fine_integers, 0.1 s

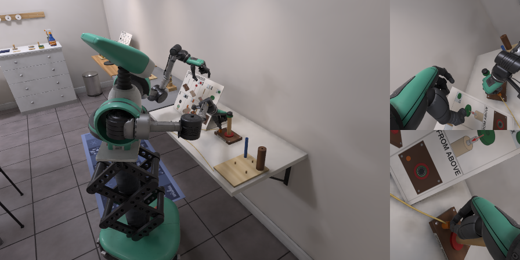R 530 192 56, 21 -15 -97, 59 81 0, 0, tips 12 42 124, 17 50 125, 7 44 69, -10 40 61, -21 40 55. L 442 303 331, 31 -8 -95, -86 40 -31, 43, tips 15 -7 120, 15 -87 121, 6 -43 75, -10 -40 66, -21 -39 60. Base. Camera 299 -1115 840, 5 85 -52, 100 -8 -4
52979,19213,5606,8908,27490,-1114,0,1230,4229,12387,1688,4963,12502,658,4366,6916,-1009,4016,6129,-2102,3970,5543,44159,30299,33079,-15776,24358,-3466,4346,1542,-677,12021,1527,-8699,12065,629,-4350,7483,-980,-4023,6595,-2068,-3897,5960,0,0,0

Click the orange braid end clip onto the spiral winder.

53007,19081,4868,8908,27497,-1146,0,1530,5029,11987,1888,4263,12202,658,4366,6616,-1009,4116,5829,-2110,4049,5389,44195,30303,33061,-15777,24358,-3466,4398,1565,-643,11994,1531,-8791,12065,610,-4353,7522,-986,-3970,6605,-2034,-3896,5975,2,-2,0
